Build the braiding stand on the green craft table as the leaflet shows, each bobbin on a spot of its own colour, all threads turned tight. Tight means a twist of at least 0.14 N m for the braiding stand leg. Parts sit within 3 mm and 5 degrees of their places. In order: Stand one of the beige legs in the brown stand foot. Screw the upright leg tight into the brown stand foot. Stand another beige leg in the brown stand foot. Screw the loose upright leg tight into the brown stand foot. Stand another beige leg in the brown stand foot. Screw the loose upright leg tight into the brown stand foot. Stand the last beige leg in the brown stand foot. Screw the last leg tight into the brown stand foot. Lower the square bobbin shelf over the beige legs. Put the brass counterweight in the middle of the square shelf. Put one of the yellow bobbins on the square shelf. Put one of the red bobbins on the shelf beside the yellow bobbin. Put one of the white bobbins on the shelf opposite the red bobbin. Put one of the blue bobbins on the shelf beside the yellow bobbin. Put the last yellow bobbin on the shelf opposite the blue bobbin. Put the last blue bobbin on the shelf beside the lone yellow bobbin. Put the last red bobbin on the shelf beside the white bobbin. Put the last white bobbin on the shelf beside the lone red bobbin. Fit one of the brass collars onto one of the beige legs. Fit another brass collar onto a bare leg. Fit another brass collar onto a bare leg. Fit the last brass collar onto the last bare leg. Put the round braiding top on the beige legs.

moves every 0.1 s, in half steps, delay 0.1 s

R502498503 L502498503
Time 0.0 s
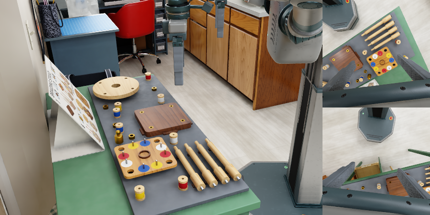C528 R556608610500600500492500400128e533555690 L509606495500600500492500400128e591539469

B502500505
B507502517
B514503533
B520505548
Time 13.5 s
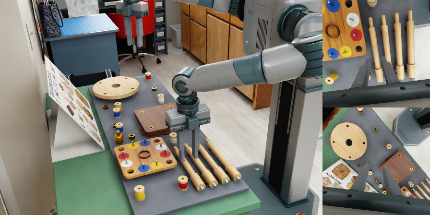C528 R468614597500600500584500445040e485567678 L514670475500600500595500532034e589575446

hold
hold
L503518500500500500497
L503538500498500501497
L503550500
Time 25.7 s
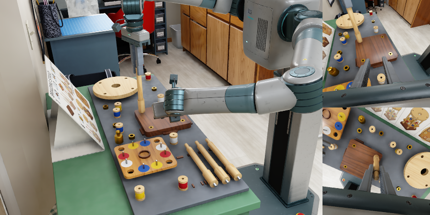C528 R471634569500600500448500586019e484566653 L500657523490563577598495517037e587596446

R504498502500654500500 L577510414451494490500
R504498502500654500500 L576510412450494488500
R504498502500654500500 L576508412450494488500
R504498502500654500500e508472491 L575506411450494488500
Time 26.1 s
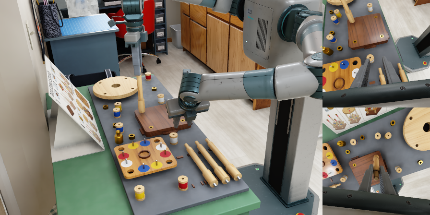C528 R471634569500600500519500598019e485562653 L511659511490579560598495522037e597586443

R504498502500646500512 L576506412450494488497
R504498499500608500500 L574508413451494490500
R503498500500556500500 L570514417451494490500
R501498502500482500500 L558526429451494490500e510482500
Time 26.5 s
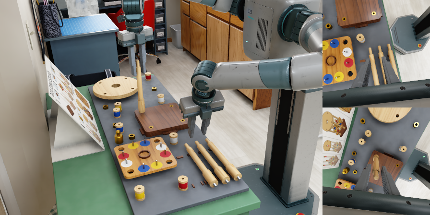C528 R472634569500600500588500548031e486558652 L524660495494594533596496527034e606580441

R500498503500418500500 L547538443453494489500e490482503
R499500506500376500500 L530544461460496491500e474488505
R501500504500356500500 L519542475467496493500
R502500503500350500500 L509530488
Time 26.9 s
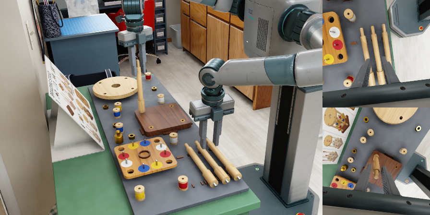C528 R471634568500600500573500569031e486559652 L532666484498600509595499530034e607578441

R503498500498348501500
R501498502498348501500
R502498503500346500500
R501498504500346500500e495520497
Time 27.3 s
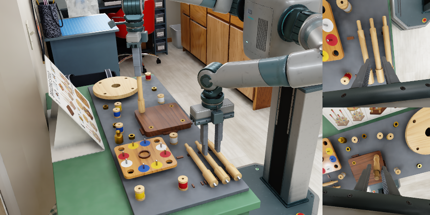C528 R471634568500600500500500600031e485564653 L533670482500600500595500532034e604578442

R501498504500346500500
R500498503500346500500
R502498503500346500500
R502498503500346500500
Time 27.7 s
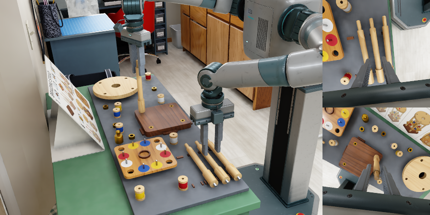C528 R471634569500600500426500567031e484567653 L533670482500600500595500531034e604578442

R502498503500346500500
R501498502500346500500
R502500503500346500500
R501500502500346500500
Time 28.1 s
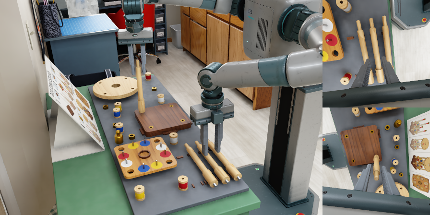C528 R471634568500600500400500500031e483570653 L533670482500600500595500531034e604578442

R502498503500346500500e499512498
R501498504500346500500
R502498503500346500500
R501498502500348500500
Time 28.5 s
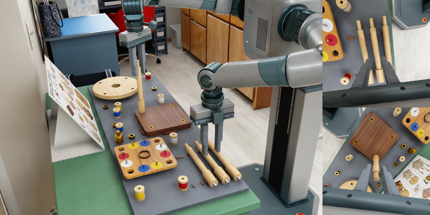C528 R471634568500600500433500426031e483573653 L533670482500600500595500531034e604578442

R501498502500348500500
R500498503500346500500
R501498504500346500500
R502498503500346500500
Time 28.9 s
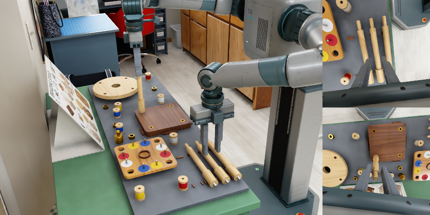C528 R471634568500600500520500402031e482575653 L533670482500600500595500531034e604578442

R502498503500354500500
R502498503498392501500
hold
hold
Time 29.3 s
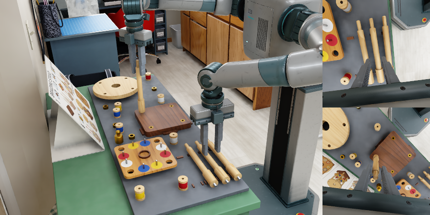C528 R471634568500600500583500445031e482577653 L533670482500600500595500531034e604578442

hold
hold
hold
hold
R501498502500500500500
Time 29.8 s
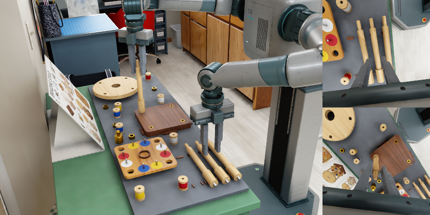C528 R471634568500600499589500454031e482578653 L533670482500600500595500531034e604578442

L501498504
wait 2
R501498504500500500469 L502518506
R501498504503508500500 L505536506
R501498504502548499500e502490496 L505550506497500500500
R502498503500592500500 L504550505
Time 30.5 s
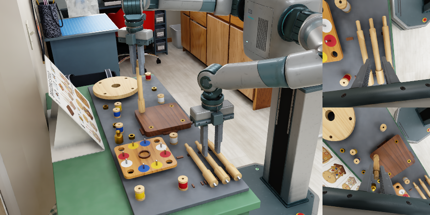C528 R471634569500600500589500454019e482578653 L533671483500600500595500531034e603579442

R502498503500628500500 L502548503
R502498503500644500500 L502542503
R504498502500650500500 L502530503
R504498502500652500500 L502516503500500500466
